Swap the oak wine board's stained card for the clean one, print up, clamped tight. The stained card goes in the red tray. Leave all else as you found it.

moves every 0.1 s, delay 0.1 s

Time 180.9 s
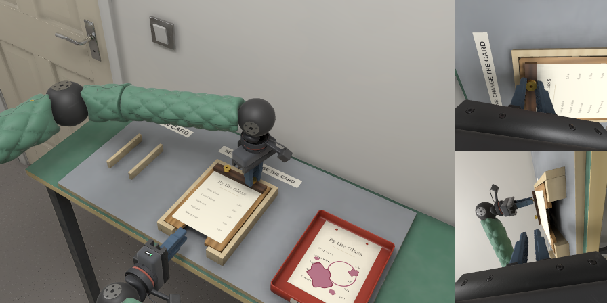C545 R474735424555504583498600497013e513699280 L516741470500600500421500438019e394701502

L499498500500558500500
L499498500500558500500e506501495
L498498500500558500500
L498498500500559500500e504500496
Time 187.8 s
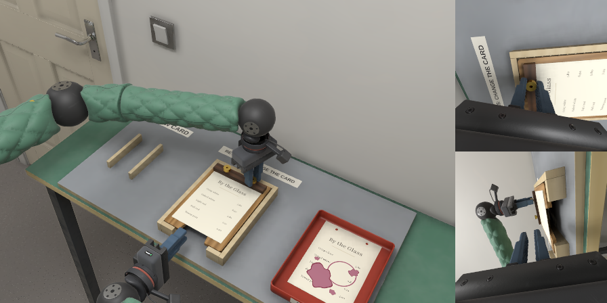C545 R474735424555504583498600497013e513700280 L516741470500600500417500444018e394701502

L498498500500558500500
L498498500500559500500
L499498500500560500500e506500495
L499498500500560500500
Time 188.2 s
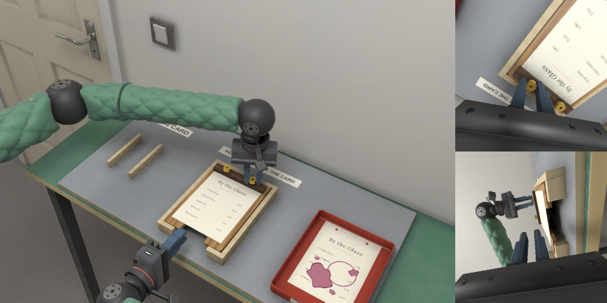C545 R474735424555504583498600497013e513700280 L516741470500600500401500511018e394700502

L499498500500560500500
L498498500500559500500e504501496
L498498500500558500500
L498498500500559500500e504500496
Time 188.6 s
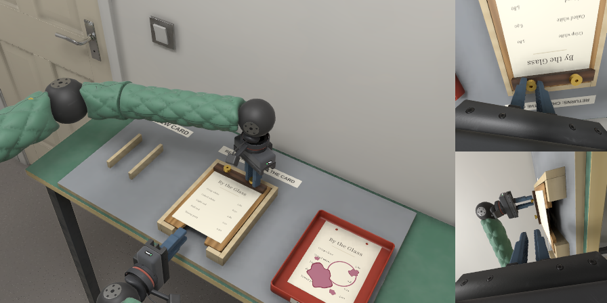C545 R474735424555504583498600497013e513700280 L516742470500600500443500582018e394699502

L498499500500559500500
L499498500500560500500e506500495
L499498500500558500500
L499498500500559500500e506499495
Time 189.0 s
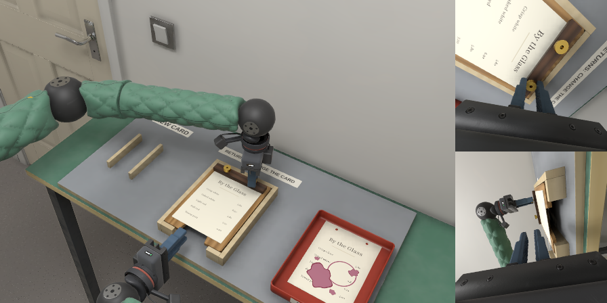C545 R474735424555504583498600497013e513699280 L516742470500600500532500595018e394698502

L498498500500559500500
L498498500500559500500
L498498500500560500500e507501495
L499498500500559500500
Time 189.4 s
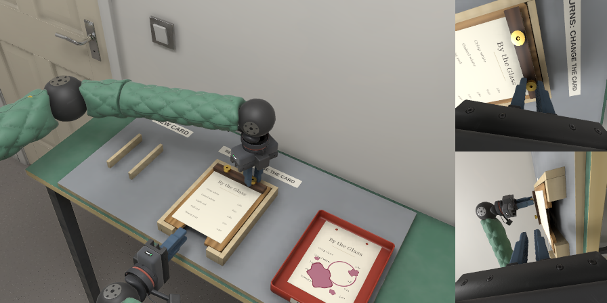C545 R474735424555504583498600497013e513699280 L516742470500600500587500549018e394697502

L498498500500560500500
L498498500500559500500e506502496
L498498500500559500500
L499498500500559500500
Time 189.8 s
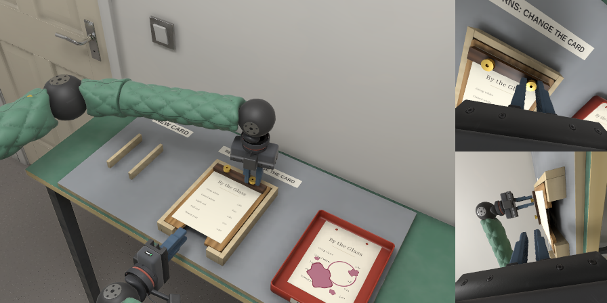C545 R474735424555504583498600497013e513700280 L516742470500600500591500458018e394696503

L498498500500559500500e506503496
L498498500500559500500
L498498500500551500500e506502496
L498498500500540500510
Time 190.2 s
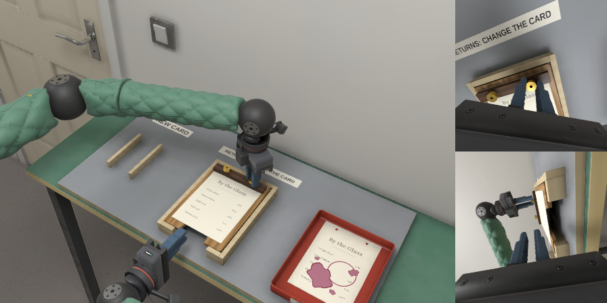C545 R474735424555504583498600497013e513700280 L516742470500600500532500405018e394696503

L498498500500524500509
hold
hold
L499499500
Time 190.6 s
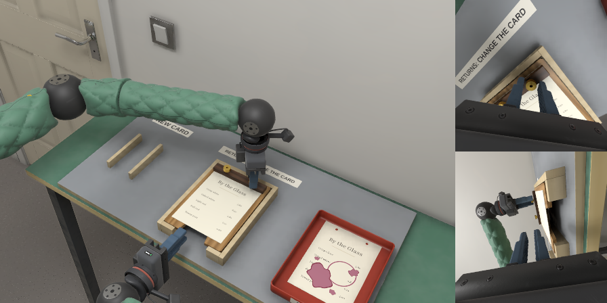C545 R474735424555504583498600497013e513699280 L516741470500600500503500400027e394696503

hold
hold
hold
L498498500500485500500e505502496
L498498500500469500500
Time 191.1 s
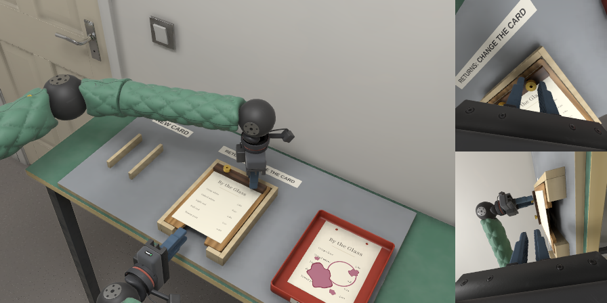C545 R474735424555504583498600497013e513700280 L516742470500600500505500400027e394696502

L499498500500454500500e506503496
L499499500500447500500
L499498500500442500500e505503496
L498499500500442500500
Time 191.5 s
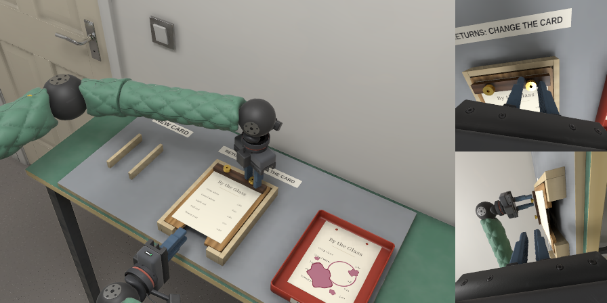C545 R474735424555504583498600497013e513700280 L516742470500600500557500418027e394696502

L498498500500441499500
L498499500500440500500e507505495
L499498500500441500500
L499498500500441500500
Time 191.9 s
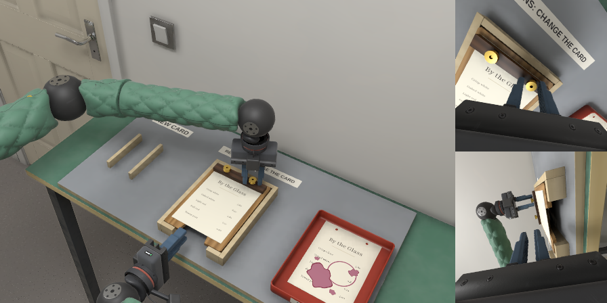C545 R474735424555504583498600497013e513700280 L516742470500600500599500487027e394697503

L498498500500441500500e507504495
L498498501500440500500
L499498500500441500500
L499499500500442500500e506504495
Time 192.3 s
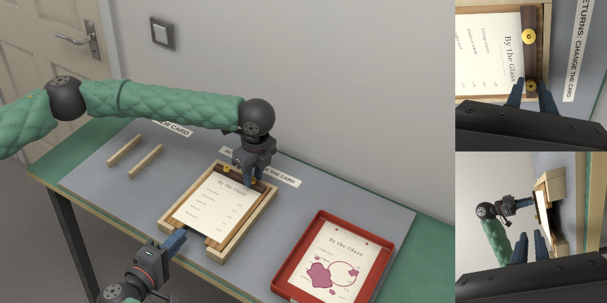C545 R474735424555504583498600497013e513699280 L516741470500600500569500572027e394697503

L498499500500441500500
L498498500500442500500
L498498500500440500500e506506495
L499499500500440500500
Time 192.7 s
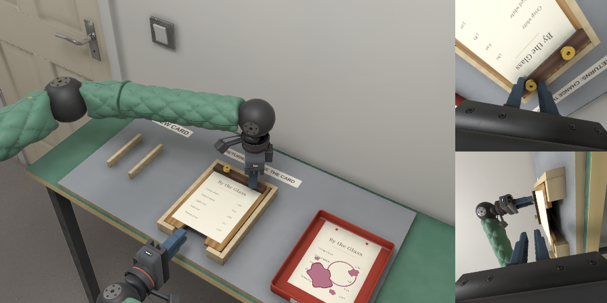C545 R474735424555504583498600497013e513700280 L516742470500600500493500600027e394698502

L499498500500441500500e505505495
L498499499500441500500
L498498500500440500500e504503496
L498499500500441500500
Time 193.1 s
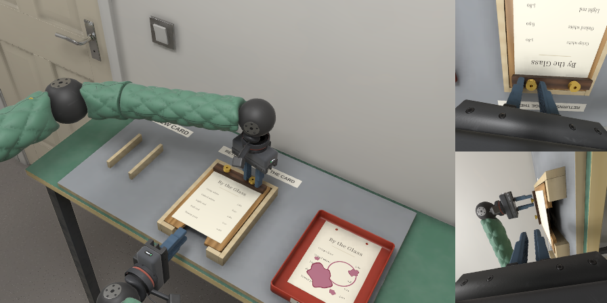C545 R474735424555504583498600497013e513699280 L516742470500600500421499561027e394699502

L499498501500442499500
L499499500500441499500e506508495
L499499500500441500500
L498498500500441500500e506504495
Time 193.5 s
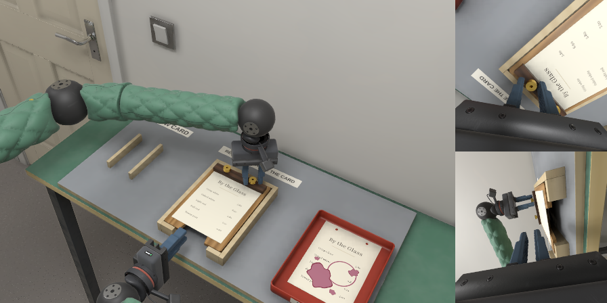C545 R474735424555504583498600497013e513699280 L516742470500600500402500482027e394700502

L498499499500450500500
L498497500500459500500
L499497500500475500500
hold
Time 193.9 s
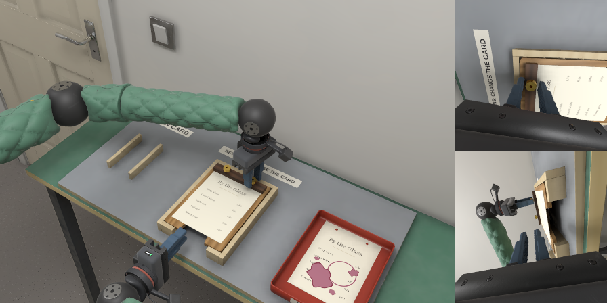C545 R474735424555504583498600497013e513699280 L516741470500600500433500426027e394701502

hold
L498499500500500499473
hold
hold
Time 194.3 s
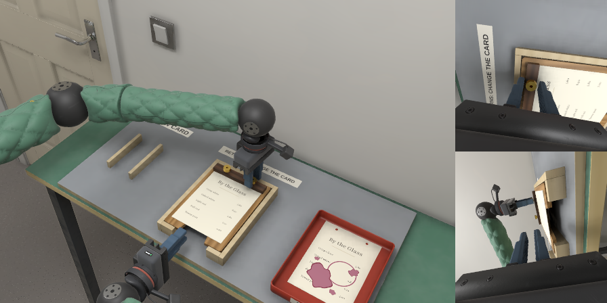C545 R474735424555504583498600497013e513699280 L516742470500600500436500423027e394701502

hold
L499498500500503500500
L499498500500515500500e507498495
L499498500500530500500
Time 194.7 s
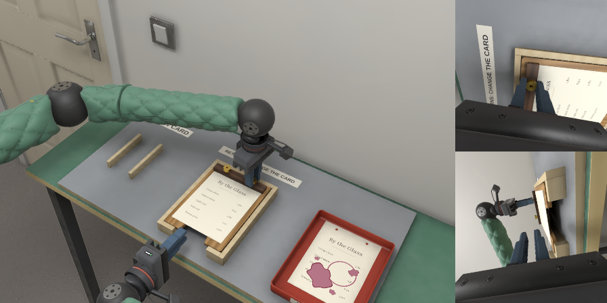C545 R474735424555504583498600497013e513699280 L516742470500600500435500424019e394702502

L498498500500544500500
L498498500500554500500e507500495
L498498500500559500500
L498498500500560500500
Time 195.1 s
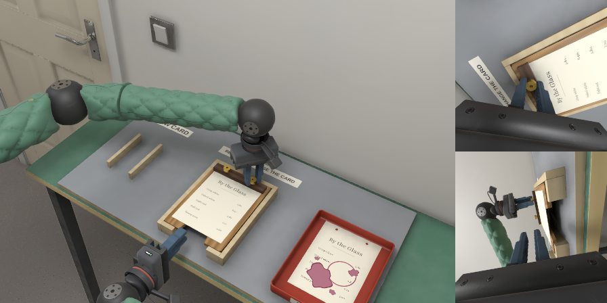C545 R474735424555504583498600497013e513700280 L516742470500600500402500480019e394700502

L498499500500560500500e507500495
L499498500500559500500
L499498500500558500500
L498498500500559500500e507500495
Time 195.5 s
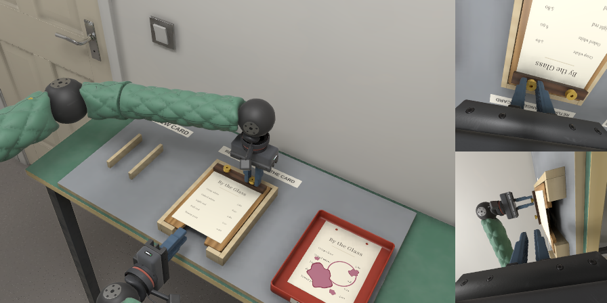C545 R474735424555504583498600497013e513700280 L516742470500600500414500552019e394699502

L498498500500559500500
L498498500500560500500
L498498500500559500500e506501495
L498498500500558500500
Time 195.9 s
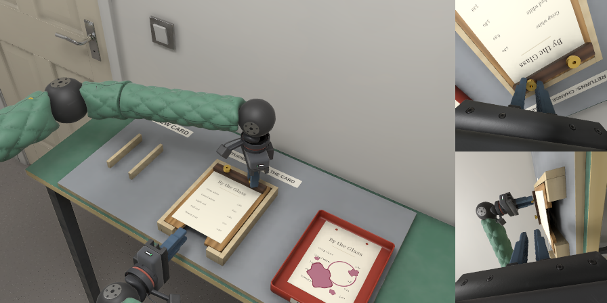C545 R474735424555504583498600497013e513700280 L516742470500600500492500600019e394699502

L498498500500558500500e506501495
L498499500500559500500
L498498500500559500500e504501496
L498498500500558500500
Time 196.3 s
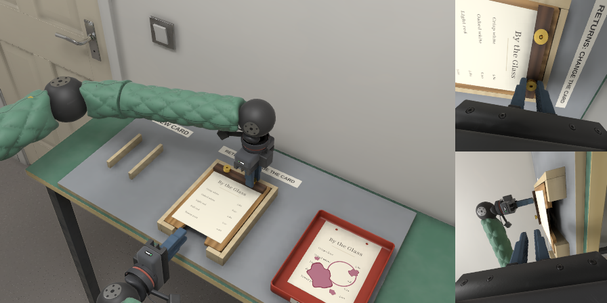C545 R474735424555504583498600497013e513699280 L516742470500600500568500573019e394698502

L498498500500559500500e504500496
L499498500500560500500
L499498500500560500500
L499498500500559500500e505502496
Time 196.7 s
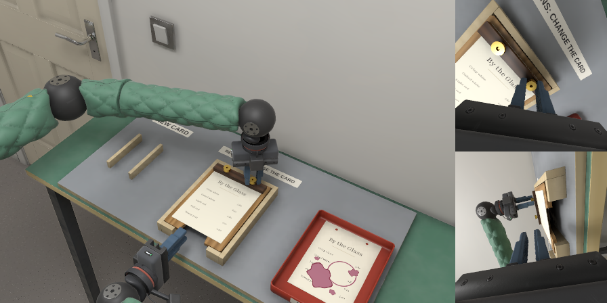C545 R474735424555504583498600497013e513699280 L516742470500600500600500509019e394697502

L498498501500559500500
L498498501500560500500e505501496
L499498500500559500500
L499498500500558500500e507502495
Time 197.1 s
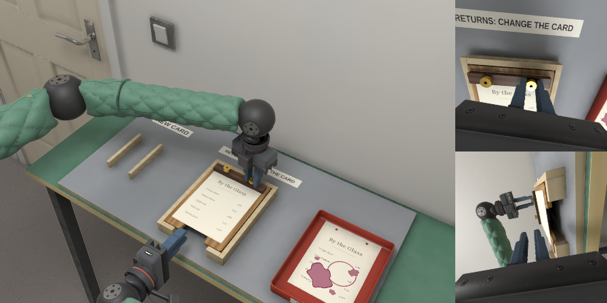C545 R474735424555504583498600497013e513700280 L516742470500600500566500425019e394696503

L498498500500550500500
L498498500500541500510
L498498500500524500508e506502496
hold
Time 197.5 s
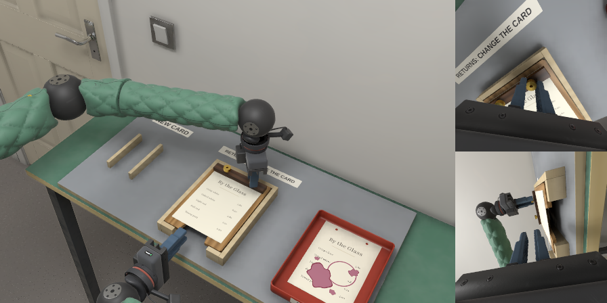C545 R474735424555504583498600497013e513700280 L516742470500600500506500400028e394696503

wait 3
L499499500
hold
hold
L498498500500486500500
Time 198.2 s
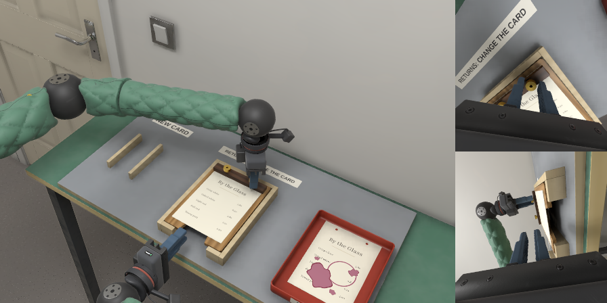C545 R474735424555504583498600497013e513699280 L516742470500600500504500400027e394696503

L498498500500469500500
L499499500500455500500e506505495
L499499500500446500500
L499498500500441499500e506502496
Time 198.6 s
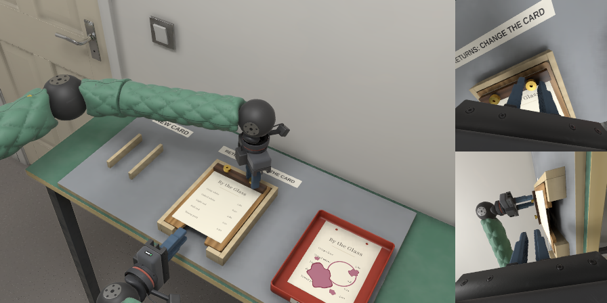C545 R474735424555504583498600497013e513699280 L516742470500600500530500405027e394696502

L498498500500441499500
L498497500500441500500
L498499500500441500500e506506495
L499498500500441500500
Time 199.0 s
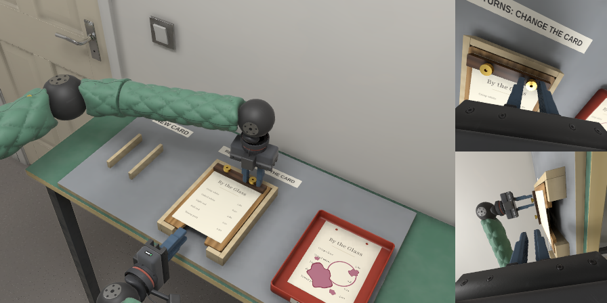C545 R474735424555504583498600497013e513699280 L516742470500600500594500467027e394697503

L499498500500441500500e506502495
L499498500500441500500
L499498500500441500500
L498499500500441500500e506507495
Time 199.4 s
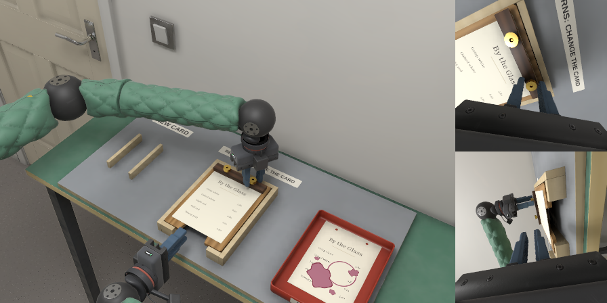C545 R474735424555504583498600497013e513699280 L516742470500600500588500547027e394697502

L498499500500440500500
L498498500500441500500e504503496
L498499500500441500500
L498498500500441500500
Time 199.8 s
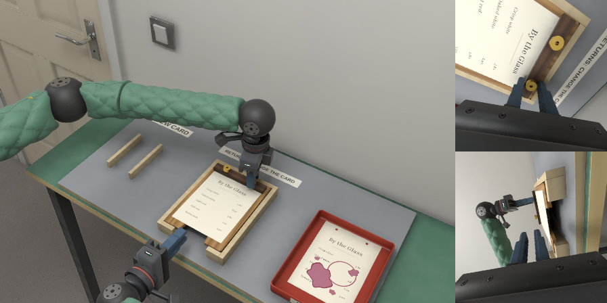C545 R474735424555504583498600497013e513700280 L516742470500600500523500597027e394698502

L499499500500441500500e505506495
L499498500500441499500
L499498500500440499500e505503496
L498499500500441500500
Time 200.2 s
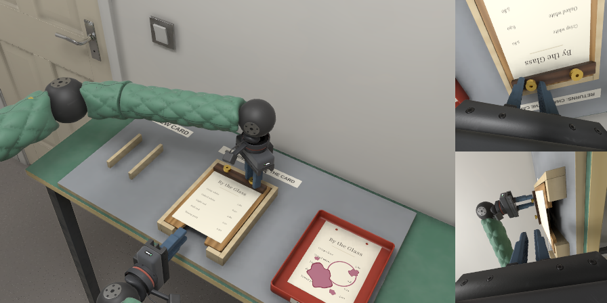C545 R474735424555504583498600497013e513699280 L516742470500600500444500583027e394699502

L498498500500440500500
L498498500500442500500e506505495
L499499500500442500500
L499498500500442499500
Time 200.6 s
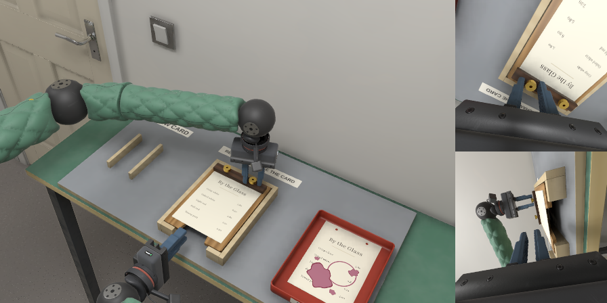C545 R474735424555504583498600497013e513700280 L516742470500600500401500513027e394700502

L499499500500442499500e506508495
L498498500500448500500
L498498500500459500500e506503495
L498499499500476500500
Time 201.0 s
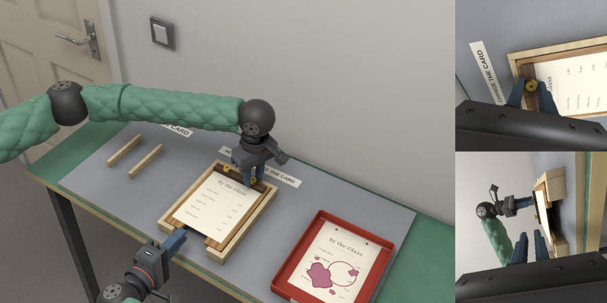C545 R474735424555504583498600497013e513699280 L516742470500600500421500439027e394701502

hold
L499498500
L499498501500500500473
hold
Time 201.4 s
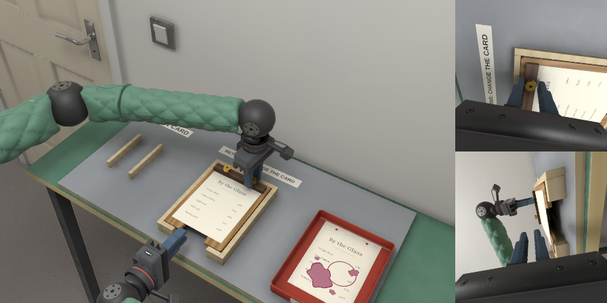C545 R474735424555504583498600497013e513699280 L516742470500600500435500424027e394701502

hold
hold
L498498499500502499500
L498498499500515499500
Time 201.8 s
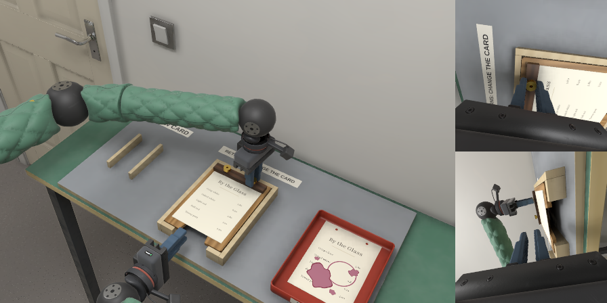C545 R474735424555504583498600497013e513699280 L516742470499600500435500424019e394701502

L498498500500530500500
L499498500500544500500e504498496
L499498500500554500500
L499498500500558500500
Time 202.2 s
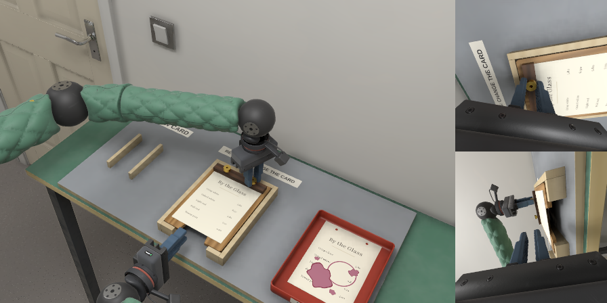C545 R474735424555504583498600497013e513700280 L516742470500600500412500452018e394700502

L498498500500559500500e504502496
L498498500500559500500
L498498500500560500500e504500496
L498498500500560500500
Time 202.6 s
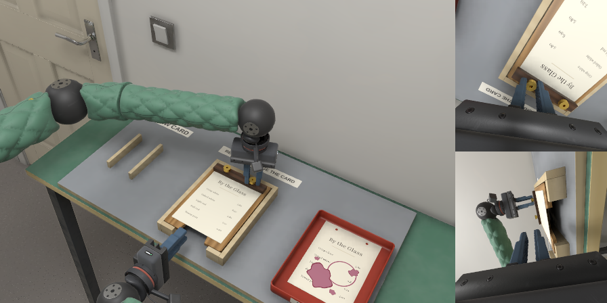C545 R474735424555504583498600497013e513699280 L516742470500600500402500522018e394700502

L499498500500559500500e507498495
L499498500500560500500
L498498500500559500500
L498498500500560500500e507501495
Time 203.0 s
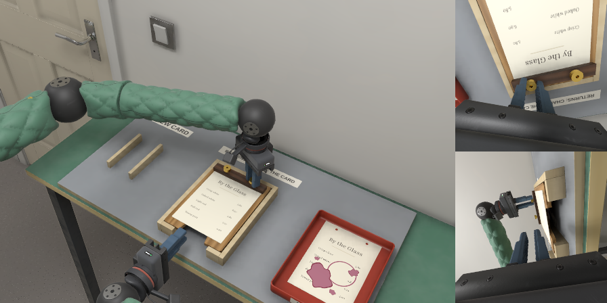C545 R474735424555504583498600497013e513700280 L516742470500600500451500587018e394698502

L498498500500560500500
L498498500500560500500e507499495
L498498500500559500500
L499498500500559500500
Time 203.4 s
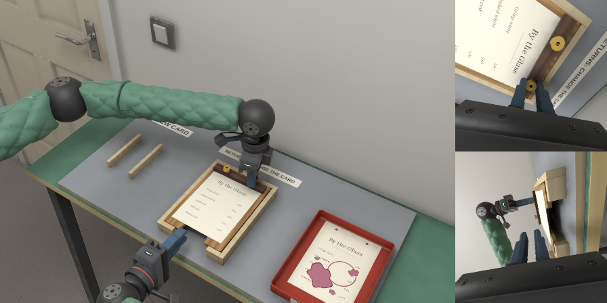C545 R474735424555504583498600497013e513700280 L516742470500600500532500595018e394698503

L499498500500560500500e506500495
L498498500500560500500
L498498500500560500500
L498498500500559500500e507502495
